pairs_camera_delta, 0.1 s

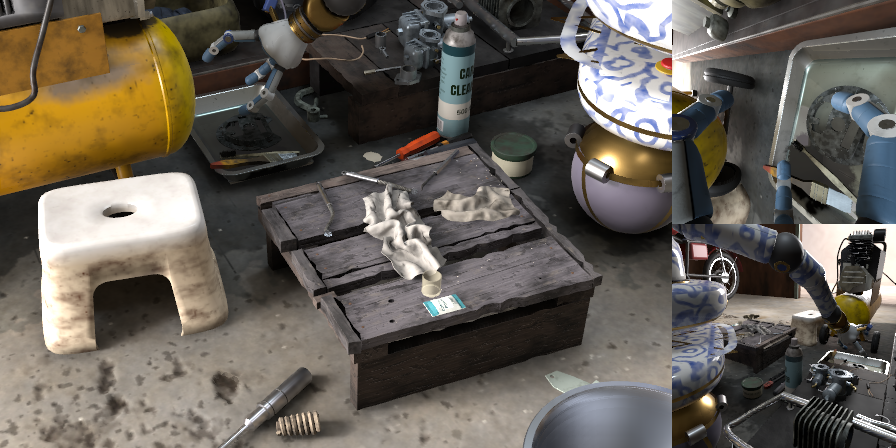R -174 -249 1746, -75 52 41, 66 62 43, 109, tips 0 -65 147, 53 31 147, -54 31 147. Camera 949, 0 -81 -59

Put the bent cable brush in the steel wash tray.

position x=+18 y=+4 z=-50 rotation rx=+0.5 ry=+1.8 rz=-7.0 grip=-17 thumb thumb_x=+0 thumb_y=+5 thumb_z=+0 index index_x=-10 index_y=-6 index_z=+0 middle middle_x=+10 middle_y=-6 middle_z=+0
